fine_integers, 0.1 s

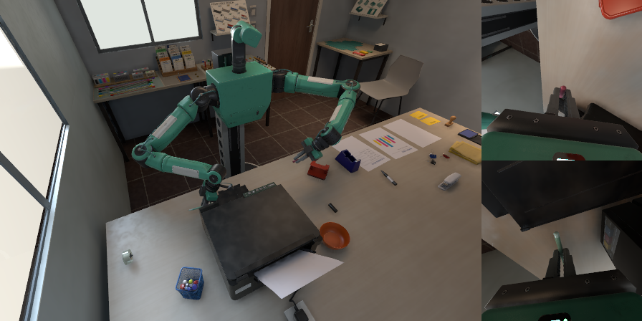R 478 -414 46, -7 -40 -91, 99 -15 -1, 7. L 509 106 154, -35 -53 -77, 91 1 -42, 11. Base. Camera 1162 -529 927, -68 32 -67, 44 90 -2
47782,-41412,4636,21535,18502,-4646,733,50933,10560,15416,18988,21673,-10206,1075,0,0,0

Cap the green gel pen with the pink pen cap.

46679,-40608,8408,18994,21795,-3901,0,50914,4351,15433,18943,21662,-10177,556,3,3,6
